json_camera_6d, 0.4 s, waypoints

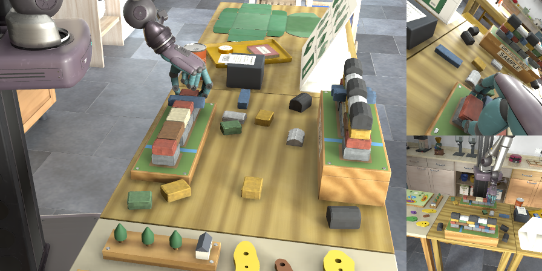R -33 -105 1323, 0 86 50, 98 9 -15, 40, tips 15 18 124, 23 72 126, 6 72 125, -10 43 56, -22 42 51. Base. Camera 627, 0 -87 -49
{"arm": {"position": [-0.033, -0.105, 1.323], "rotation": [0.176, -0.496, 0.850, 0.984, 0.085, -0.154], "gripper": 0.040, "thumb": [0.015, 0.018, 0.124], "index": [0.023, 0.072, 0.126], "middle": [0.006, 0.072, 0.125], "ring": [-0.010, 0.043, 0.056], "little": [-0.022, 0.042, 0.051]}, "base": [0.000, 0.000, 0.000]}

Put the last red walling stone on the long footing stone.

{"arm": {"position": [-0.033, -0.105, 1.323], "rotation": [0.177, -0.492, 0.853, 0.984, 0.087, -0.154], "gripper": 0.041, "thumb": [0.015, 0.015, 0.124], "index": [0.023, 0.074, 0.126], "middle": [0.006, 0.075, 0.125], "ring": [-0.010, 0.043, 0.056], "little": [-0.021, 0.042, 0.051]}, "base": [0.000, 0.000, 0.000]}
